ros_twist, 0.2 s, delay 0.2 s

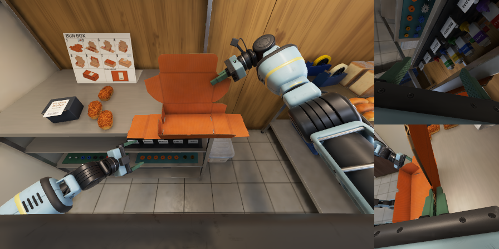R 684 -116 1017, -3 80 -60, 100 1 -4, 3. L 474 245 755, 70 -44 -56, 70 29 65, 103. Base. Head 0 50. Camera 186 0 1315, 64 0 -77, 0 -100 0

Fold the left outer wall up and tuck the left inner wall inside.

right_twist: {linear: {x: 0.000, y: 0.000, z: 0.000}, angular: {x: 0.00, y: 0.00, z: 0.00}}
right_gripper: {position: 0.000}
left_twist: {linear: {x: 0.039, y: -0.027, z: 0.175}, angular: {x: -0.13, y: 0.26, z: 0.01}}
left_gripper: {position: 0.096}
cmd_vel: {linear: {x: 0.000, y: 0.000}, angular: {z: 0.00}}
head: {pan: 0.00, tilt: 0.00}
